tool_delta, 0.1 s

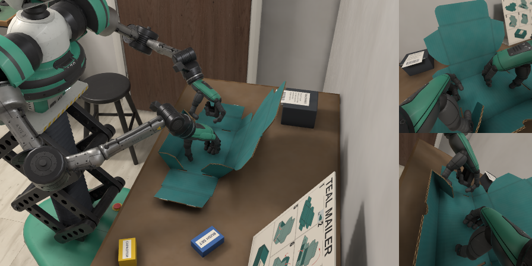R -18 843 953, 0 100 0, 77 0 64, 51, tips 15 13 124, 21 80 125, 4 79 125, -12 80 122, -28 82 109. L 2 820 1075, -15 88 -45, -95 0 32, 31, tips 13 -15 108, 16 -79 109, 6 -43 74, -10 -40 66, -22 -39 60. Base. Camera 861, -1 63 78, 100 2 0

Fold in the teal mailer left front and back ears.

R500499515501501500499t500504500i500504500m500503501r500499500l500500500 L486493495501500499501t506501499i500500500m500500500r500500500l500500500
